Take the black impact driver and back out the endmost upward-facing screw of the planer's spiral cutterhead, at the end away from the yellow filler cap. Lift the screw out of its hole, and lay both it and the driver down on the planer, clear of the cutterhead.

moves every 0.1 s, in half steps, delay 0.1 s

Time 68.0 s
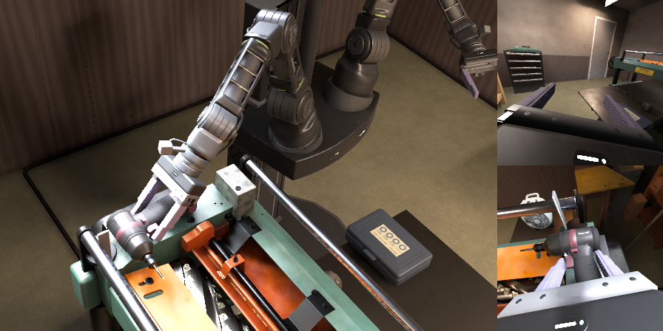C545 R464779478448575460435496576073e531720584 L702792632517514402402515485110e633722714

hold
hold
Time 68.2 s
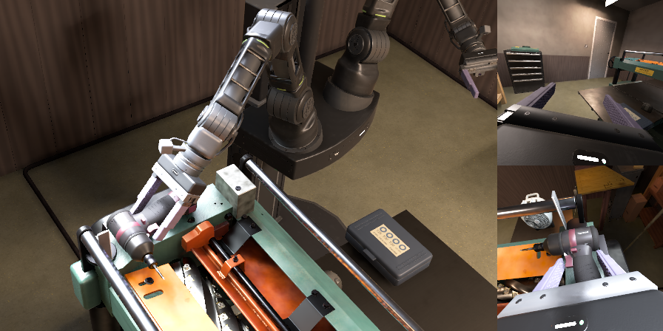C545 R464779479448575460435496576074e531720584 L702792632517514402402515485110e633722714

hold
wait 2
R500502500
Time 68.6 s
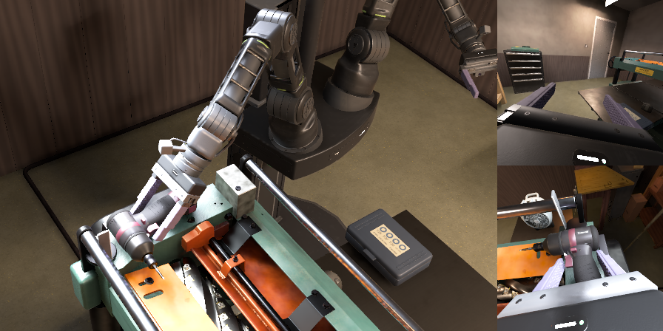C545 R464779479448575460435496576074e531720584 L702792632517514402402515485110e633722714

R498502500
hold
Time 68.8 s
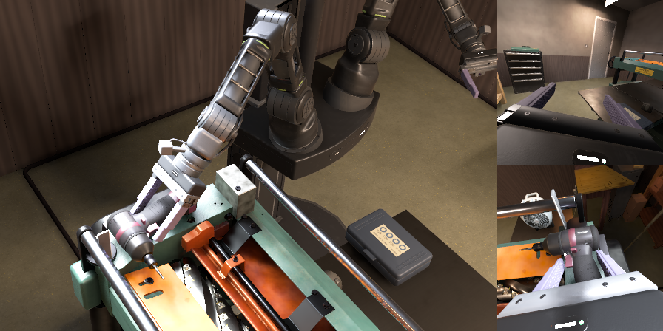C545 R464780479448575460435496576074e531720584 L702792632517514402402515485110e633722714

hold
hold
R512476510
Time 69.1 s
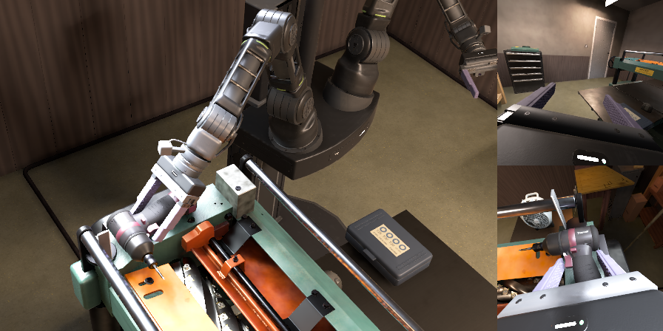C545 R464780479448575460435496576074e531720584 L702792632517514402402515485110e633722714

R525454519
R539436526500502500500
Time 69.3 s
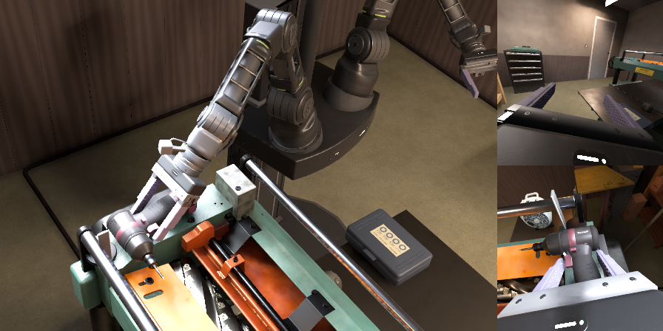C545 R465778479448575460435496576074e531720585 L702792632517514402402515485110e633722714

R552434523502502498460
R570454509504504491460
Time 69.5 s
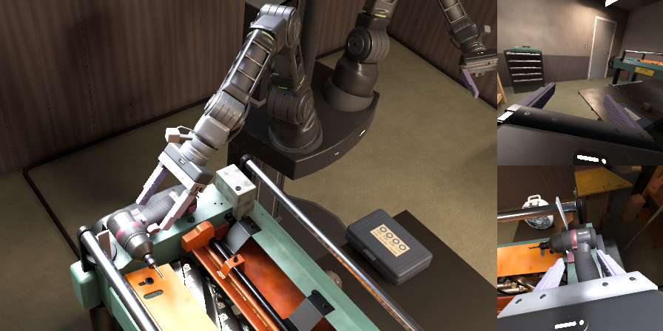C545 R469771482447575460436496576074e534718589 L702792632517514402402515485110e633722714

R585482493507506486460
R590500482507508486500
